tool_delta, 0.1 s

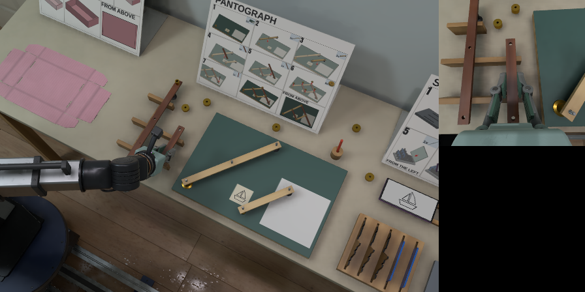R -214 1195 508, 30 76 58, 88 0 -47, 19. Base. Camera 1239, -5 92 40, 100 5 0

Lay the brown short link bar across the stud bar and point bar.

R525518470504500495481
